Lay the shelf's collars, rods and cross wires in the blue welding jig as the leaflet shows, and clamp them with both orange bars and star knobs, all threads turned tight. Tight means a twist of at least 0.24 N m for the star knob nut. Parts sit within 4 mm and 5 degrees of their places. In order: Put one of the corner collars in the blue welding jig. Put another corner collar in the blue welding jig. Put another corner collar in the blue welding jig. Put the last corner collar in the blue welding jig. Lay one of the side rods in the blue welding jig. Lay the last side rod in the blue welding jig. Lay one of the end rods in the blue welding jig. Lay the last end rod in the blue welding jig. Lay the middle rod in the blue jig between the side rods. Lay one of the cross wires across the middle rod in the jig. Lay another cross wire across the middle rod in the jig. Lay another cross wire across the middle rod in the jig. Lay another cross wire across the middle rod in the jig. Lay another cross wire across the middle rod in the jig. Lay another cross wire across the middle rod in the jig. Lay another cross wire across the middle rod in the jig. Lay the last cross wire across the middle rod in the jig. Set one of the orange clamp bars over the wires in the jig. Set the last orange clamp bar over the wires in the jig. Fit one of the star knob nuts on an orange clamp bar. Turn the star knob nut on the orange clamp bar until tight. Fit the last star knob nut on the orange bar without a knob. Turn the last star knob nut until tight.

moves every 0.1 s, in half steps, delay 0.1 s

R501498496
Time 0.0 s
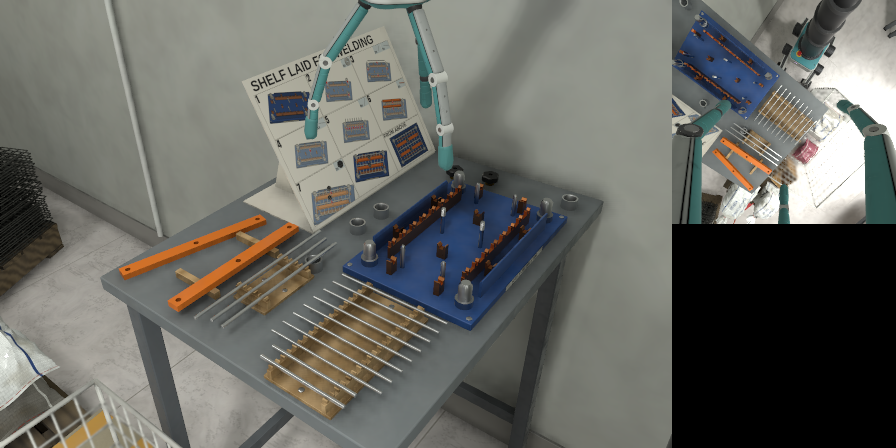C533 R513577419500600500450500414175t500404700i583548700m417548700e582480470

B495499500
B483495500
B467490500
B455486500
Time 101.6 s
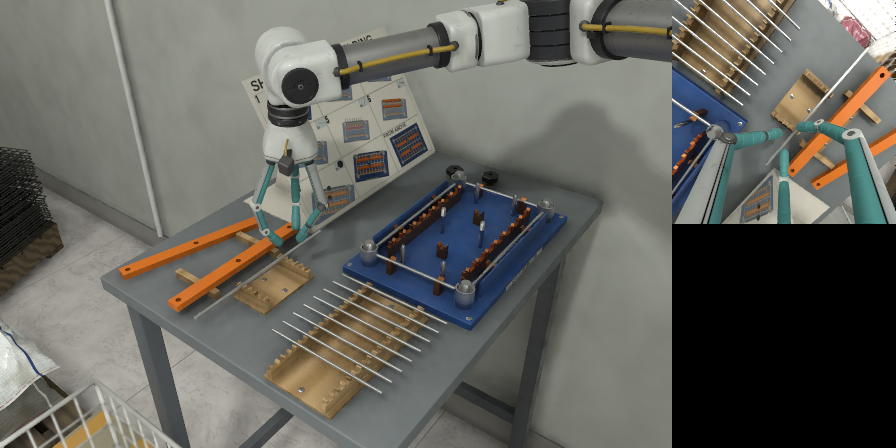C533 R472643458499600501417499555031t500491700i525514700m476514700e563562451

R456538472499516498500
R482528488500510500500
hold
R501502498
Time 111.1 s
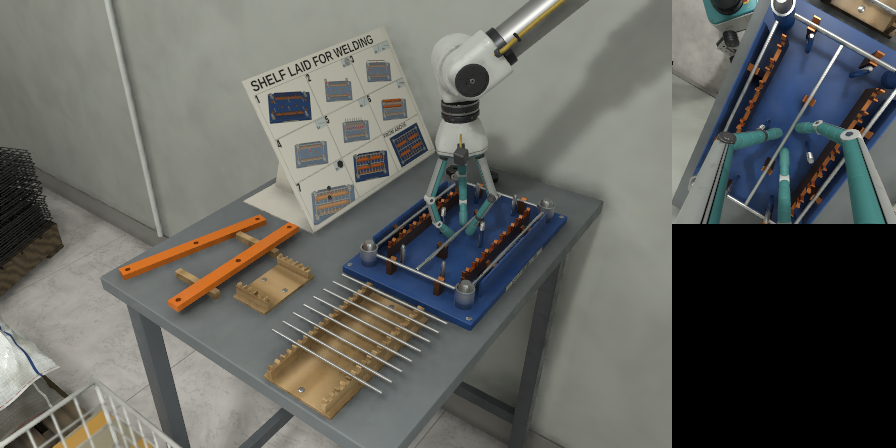C533 R550652477510599492424512564032t500489700i524514700m476515700e613521460

Rt500501500m499500500
Rt500501500
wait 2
R499480496500504500500t500501500
R493464489501512502500m499500500
R475452467502530501500
R458454441503550503500
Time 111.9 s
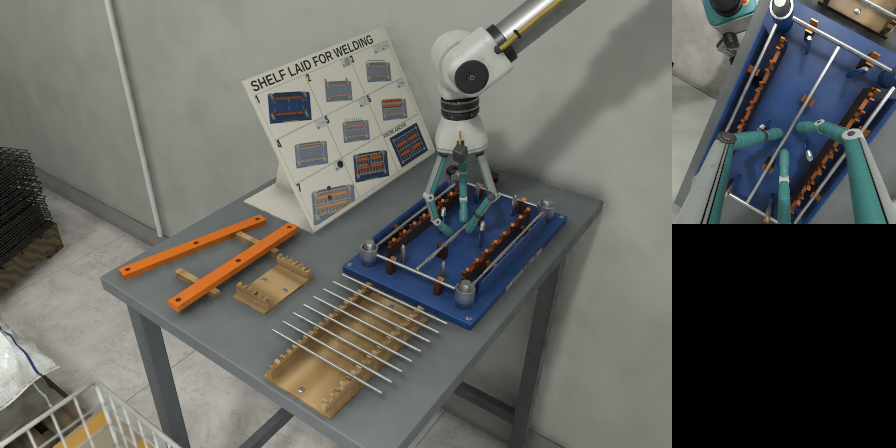C533 R549648476509599492427512567031t500491700i524515700m476514700e614520460

R442466420505574503500
R433478408505592505500
R432488404507602504500e481526507
R431494402507606502500e473534509
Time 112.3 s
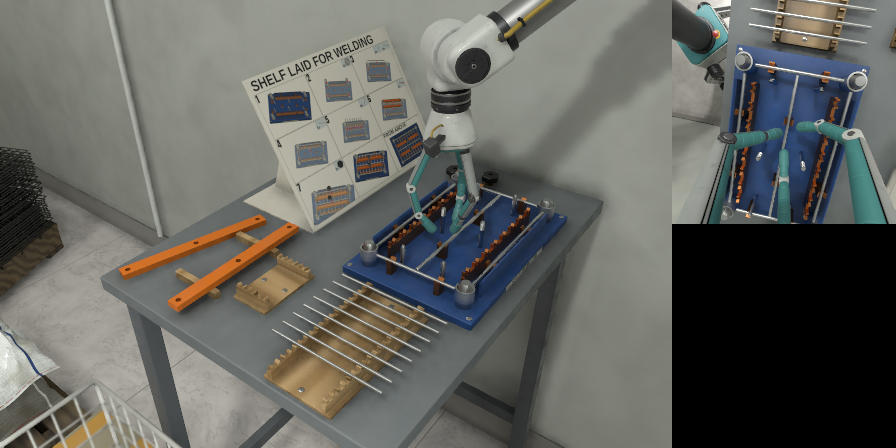C533 R538643463504600493462508592031t500491700i525514700m475514700e613520460

R431496402507606502500
R431500402508606500500
R428506399508604498500
R429512401508596498500
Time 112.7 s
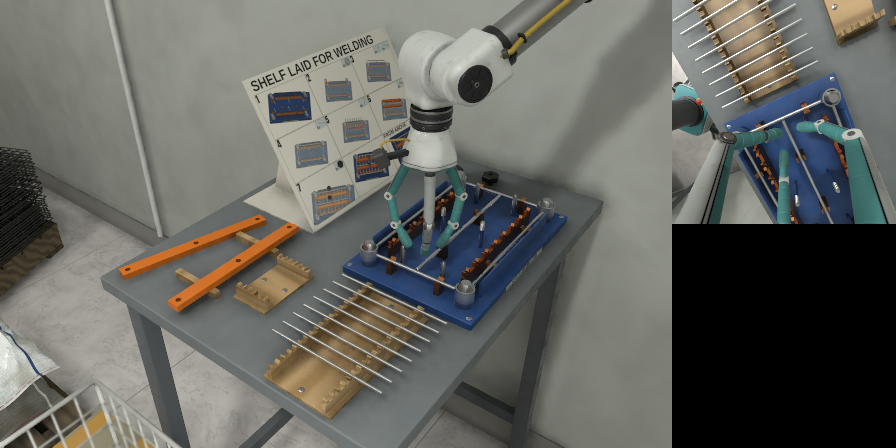C533 R526643447500600497523503597031t500491700i525514700m475514700e605528462

R441522418506576498500
R460528442504552501500
R482524470502528501500
R495512487
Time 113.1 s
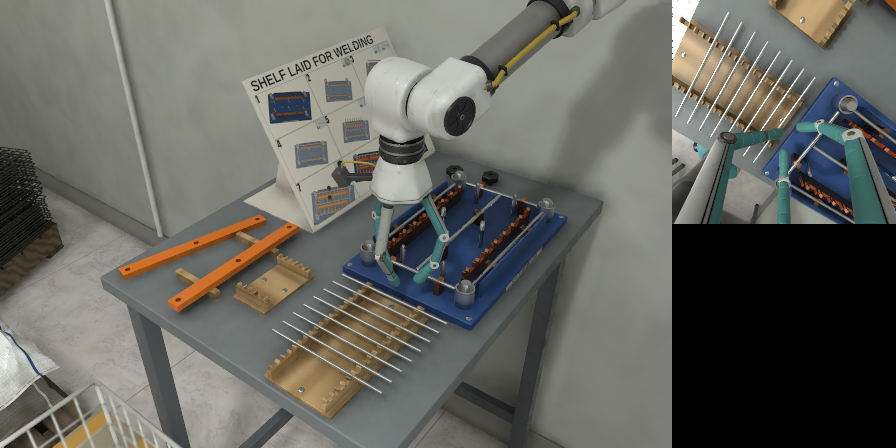C533 R516647435500600500561500579031t500491700i525514700m475514700e596539463

hold
R501498498
hold
R501498498
R504508499
R504518499498500501500
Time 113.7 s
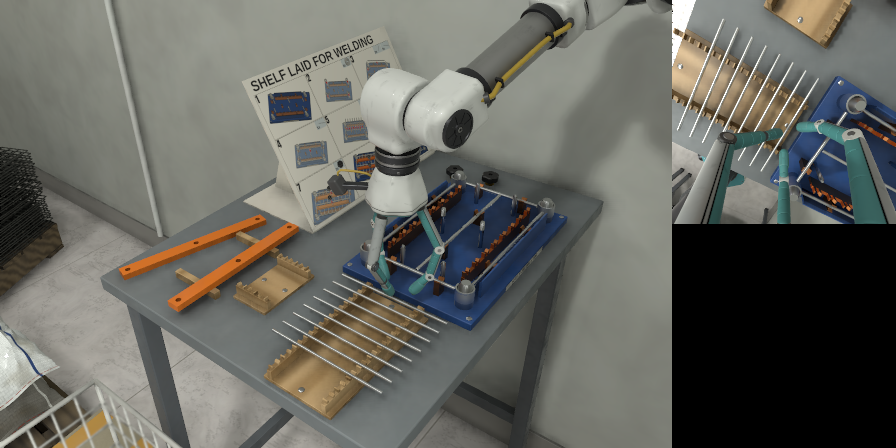C533 R515649434500600500563500578031t500491700i525514700m475514700e595540463

R504526499
R501526498
R501522498500500500500
R501516498
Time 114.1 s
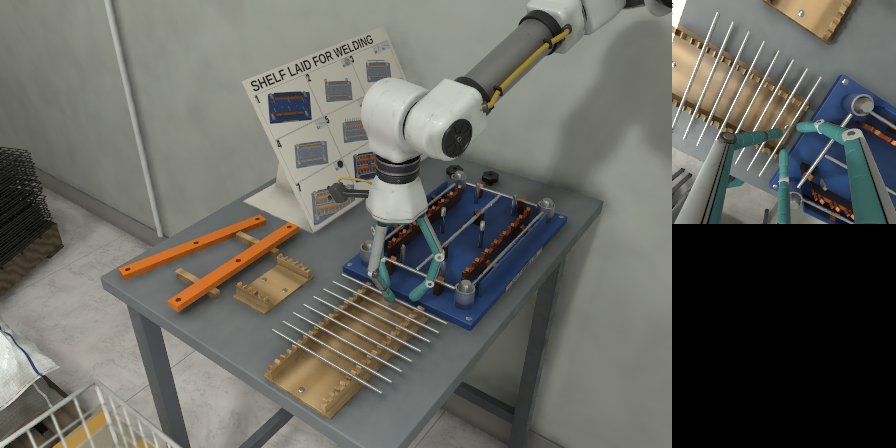C533 R516653434500600499563501578031t500491700i525514700m475514700e594542462

hold
hold
hold
hold
